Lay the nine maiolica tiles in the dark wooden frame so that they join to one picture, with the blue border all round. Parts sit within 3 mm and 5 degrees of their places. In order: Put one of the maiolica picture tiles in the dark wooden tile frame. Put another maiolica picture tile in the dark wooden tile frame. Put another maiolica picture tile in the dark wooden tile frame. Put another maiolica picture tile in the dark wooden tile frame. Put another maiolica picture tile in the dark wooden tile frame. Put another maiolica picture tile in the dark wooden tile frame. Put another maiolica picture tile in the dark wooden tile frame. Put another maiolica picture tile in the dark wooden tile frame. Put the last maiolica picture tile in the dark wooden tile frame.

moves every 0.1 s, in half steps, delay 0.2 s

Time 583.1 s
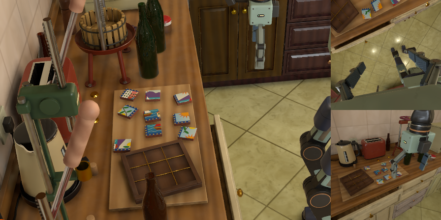C538 R555708573500600500509500600138e628608612

hold
B503502500
B510508500
B520515500
B529522500
B536527500
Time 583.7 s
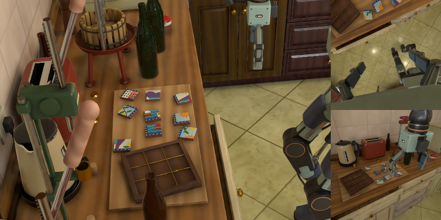C538 R552708571500600500509500600138e626608611

B540531500
B541532500
B542531500
B538528500
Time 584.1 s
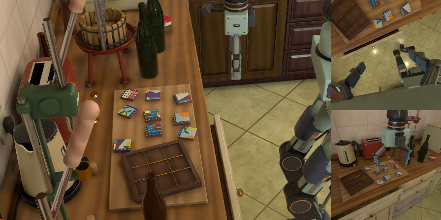C538 R535708560500600500509500600138e611608601

B532524500
B524519500
B516512500
hold
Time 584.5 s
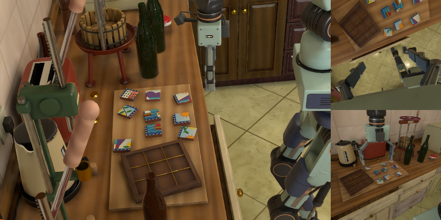C538 R518708549501600500509500600138e592608589

hold
hold
hold
hold
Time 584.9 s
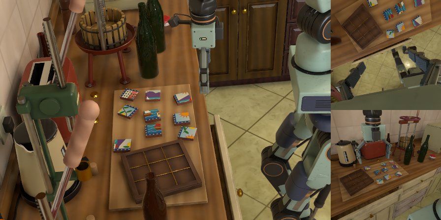C538 R515708548500600500509500600138e588608587

hold
hold
R494524506500502500460
R487548513500504500460
R480570516500508500460
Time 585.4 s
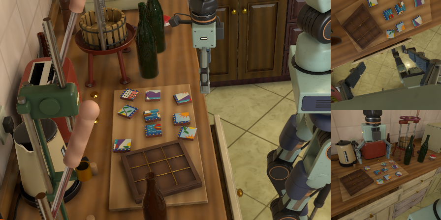C538 R515708548500600500509500600138e588608587

R477582520500510500460
R475586523500508500460
R477590524500508500464
R476588522499510502500
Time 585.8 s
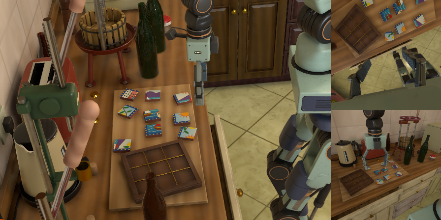C538 R511722551501600500514500599099e581610584

R478588522499510502500
R477588524499508502500
R475586523499508502500
R481568519500508500500
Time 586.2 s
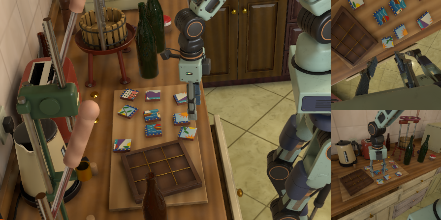C538 R506742556501600500521500598063e569615581

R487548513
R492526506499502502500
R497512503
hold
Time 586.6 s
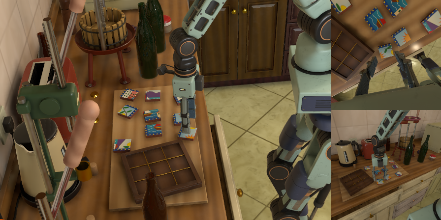C538 R502758561501600500526500597063e557622578

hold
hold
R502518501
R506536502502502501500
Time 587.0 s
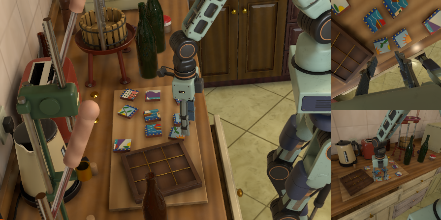C538 R502759561501600499526500596063e556622578

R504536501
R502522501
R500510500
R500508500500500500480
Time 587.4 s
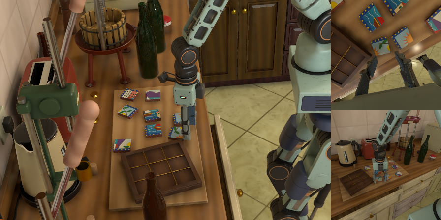C538 R502765561500600500527500596063e553625577

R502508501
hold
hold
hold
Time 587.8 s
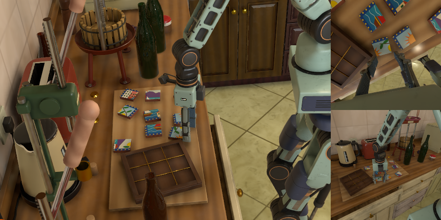C538 R502766561499600499527501596056e553625577

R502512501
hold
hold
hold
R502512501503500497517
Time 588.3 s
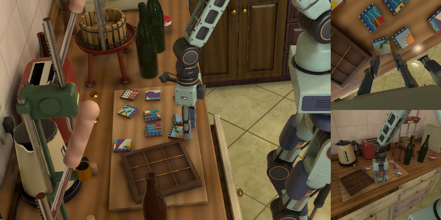C538 R502765561499600499527501596045e554624577

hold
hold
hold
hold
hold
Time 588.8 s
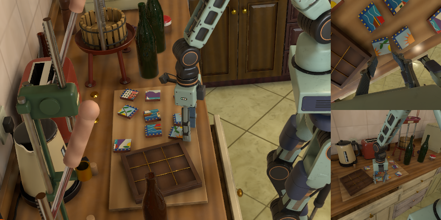C538 R502766561499600499527501596062e553625577

R502498501
R502488501
R502478501
R500474500
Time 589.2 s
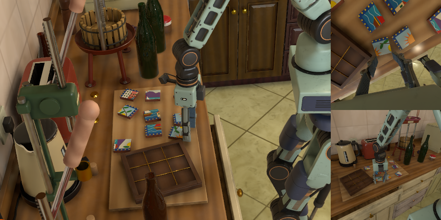C538 R503766561500600500527500596061e553625577

R500480500
R498486499
hold
hold
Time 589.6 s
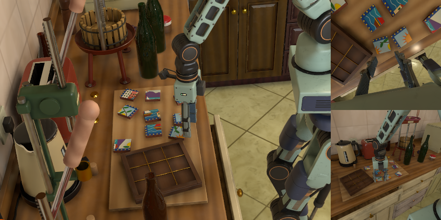C538 R503761561500600500527500596062e556623577

R500500500
hold
hold
R496500501500520500500
R491500501500542500500
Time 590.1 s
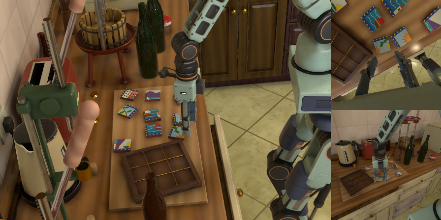C538 R503760561500600500527500596062e557622578

R489500503500560500500
R486500504500572500500
R484500503500578500500
R482500503500578500500
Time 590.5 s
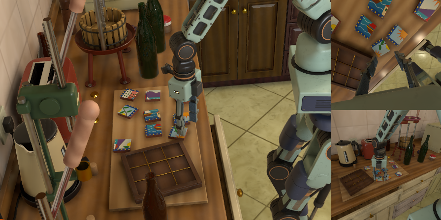C538 R501760562500600500559499580062e556623575

R483500501500578500500
R485500501500578500500
R486498504500578500500
R484498503499576502500
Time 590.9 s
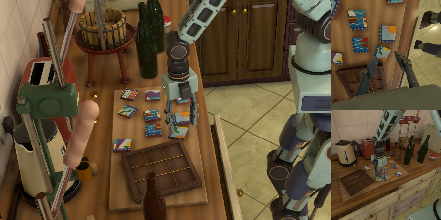C538 R497760562501600500595499533062e556625570

R487500502500562500500
R491500501500544500500
R494500500500526500500
R498500499500510500500
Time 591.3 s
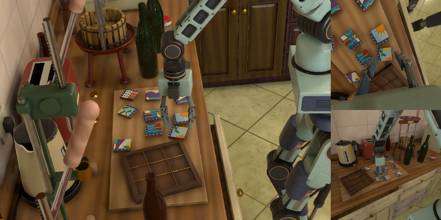C538 R494760563501600500598499482062e556627566

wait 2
R500500500500500500500
R500502500
R499516502
R497530501502500501500
